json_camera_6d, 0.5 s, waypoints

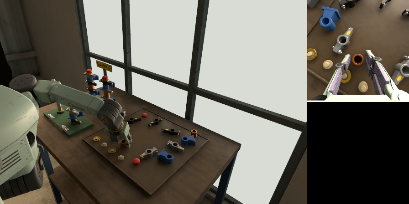R -137 181 899, 7 59 80, 98 12 -17, 41. Base. Camera 1443, 2 -88 -47
{"arm": {"position": [-0.137, 0.181, 0.899], "rotation": [0.197, -0.798, 0.569, 0.978, 0.117, -0.173], "gripper": 0.041}, "base": [0.000, 0.000, 0.000]}

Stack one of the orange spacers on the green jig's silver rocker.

{"arm": {"position": [-0.137, 0.182, 0.900], "rotation": [0.196, -0.798, 0.569, 0.978, 0.116, -0.174], "gripper": 0.018}, "base": [0.000, 0.000, 0.000]}
